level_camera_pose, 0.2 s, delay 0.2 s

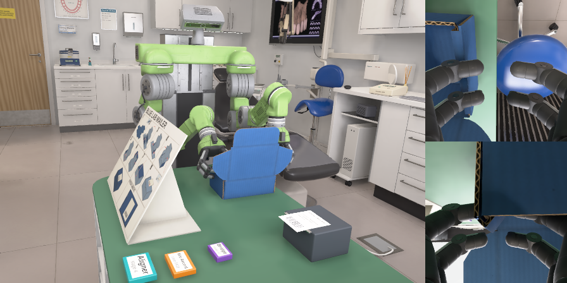R 37 411 1047, 27 64 -72, 94 0 35, 25, tips 18 -19 131, 18 23 131, -18 18 130, -18 -18 130. L 231 407 1127, 2 99 -10, 93 1 37, 25, tips 18 21 131, 18 -20 132, -18 -20 130, -18 20 130. Base. Camera 1216, 1 27 96, 100 -3 0
R509603512527564428594500535025t500500500i500500500m500500500r500500500 L558602532502599490593501537025t500500500i500500500m500500500r500500500 B500500500

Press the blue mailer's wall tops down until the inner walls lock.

R509603511527564428594500535025t501499499m500492500r500507500 L555600529503599490594500535027i500499498r500500499
